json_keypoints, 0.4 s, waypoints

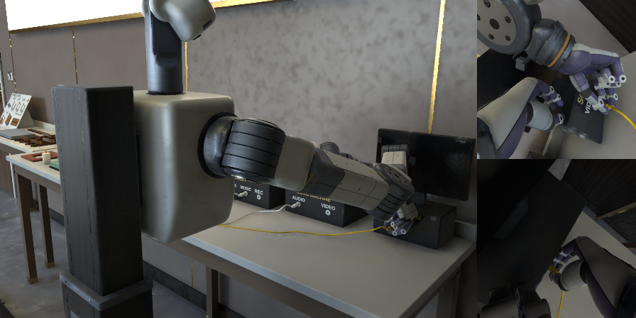R 695 -216 845, 6 50 -87, -1 -87 -50, 5, tips 14 36 124, 23 57 126, 6 54 125, -10 43 56, -22 42 51. L 744 -168 921, 46 -21 -86, -48 76 -44, 11, tips 14 -34 125, 24 -60 126, 6 -60 125, -10 -40 66, -22 -39 60. Base. Camera -480 -706 1326, 71 67 -22, 69 -72 0
{"right": {"points": [688.4, -275.3, 948.9, 695.2, -204.7, 851.3, 695.0, -226.5, 838.8], "thumb": [13.6, 35.5, 123.7], "index": [23.1, 57.2, 126.0], "middle": [5.7, 54.0, 124.6], "ring": [-9.9, 43.0, 55.7], "little": [-21.8, 42.0, 50.7]}, "left": {"points": [689.2, -143.1, 1024.3, 736.6, -156.0, 913.8, 751.7, -179.6, 927.3], "thumb": [13.6, -34.0, 124.6], "index": [23.5, -60.3, 125.5], "middle": [6.0, -60.1, 125.3], "ring": [-9.9, -40.0, 66.4], "little": [-21.5, -39.3, 59.5]}, "base": [0.0, 0.0, 0.000]}

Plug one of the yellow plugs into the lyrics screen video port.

{"right": {"points": [703.7, -274.8, 948.8, 711.3, -206.3, 850.1, 711.3, -223.6, 840.1], "thumb": [17.2, 56.1, 115.8], "index": [21.6, 45.5, 121.2], "middle": [5.3, 44.8, 119.7], "ring": [-10.2, 42.4, 56.0], "little": [-21.5, 42.0, 50.6]}, "left": {"points": [692.1, -142.4, 1013.8, 735.4, -150.2, 900.1, 756.7, -183.3, 918.8], "thumb": [17.6, -21.6, 127.0], "index": [23.8, -60.4, 124.7], "middle": [6.8, -60.6, 125.4], "ring": [-9.9, -40.4, 66.3], "little": [-21.3, -39.3, 59.6]}}
